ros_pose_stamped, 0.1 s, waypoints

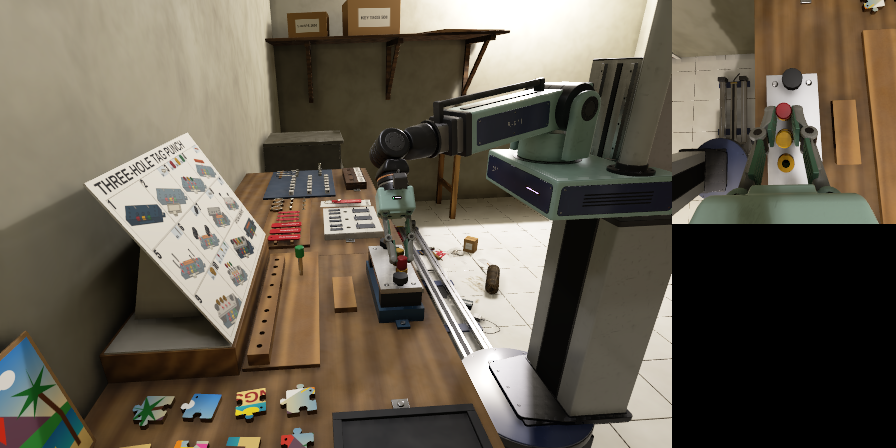R 498 310 100, -1 62 -79, 100 0 -1, 19. Base. Camera 647 980 443, -3 -93 -37, -100 5 -3
pose: {position: {x: 0.4978, y: 0.3099, z: 0.1003}, orientation: {x: -0.670, y: -0.666, z: -0.227, w: 0.235}}
gripper: {position: 0.0187}
base: {forward: 0.0000, left: 0.0000, turn_left: 0.000}

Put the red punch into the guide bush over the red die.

pose: {position: {x: 0.4979, y: 0.3098, z: 0.1003}, orientation: {x: -0.671, y: -0.667, z: -0.226, w: 0.234}}
gripper: {position: 0.0289}
base: {forward: 0.0000, left: -0.0004, turn_left: 0.000}
